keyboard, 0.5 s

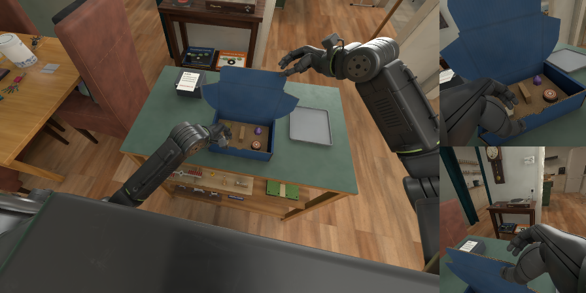R 182 335 447, -72 68 15, 20 0 98, 27, tips 13 20 104, 20 59 105, 5 60 105, -8 34 56, -17 33 50. L 26 534 322, 46 88 -7, -17 0 -99, 27, tips 13 -20 104, 20 -59 105, 6 -59 105, -8 -34 56, -18 -33 50. Base. Camera 629, 0 87 50, 100 0 0

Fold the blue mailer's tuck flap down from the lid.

R> a15 f14 w3 x1 thumb 0 -5 1 index 0 1 1 middle 0 1 2 ring 0 0 1 L> d10 f18 s1 k1 x1 thumb 0 3 1 middle 0 0 1
